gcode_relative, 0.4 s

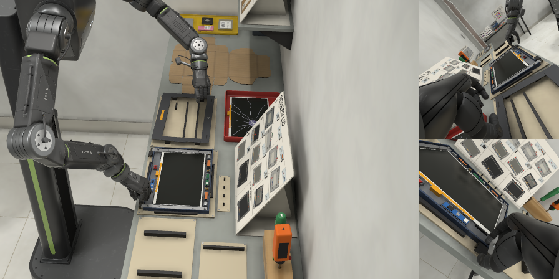R 305 -288 27, 1 -1 -100, 100 -3 1, 12, tips 13 22 104, 13 57 105, 5 37 60, -8 34 55, -18 32 49. L 463 146 111, 0 -26 -97, -18 95 -25, 17, tips 14 -19 90, 14 -61 92, 6 -36 63, -8 -34 55, -18 -33 50. Base. Camera 558 -1561 1340, -2 77 -64, 100 4 2

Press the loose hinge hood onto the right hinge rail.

T1 G91 G1 X-0.1 Y-0.4 Z17.0 A0.0 B0.0 C0.0 S12.4
T1 M100 (middle) 0.0 -0.2 1.3
T2 G91 G1 X0.0 Y0.0 Z0.0 A0.0 B0.0 C0.0 S17.6
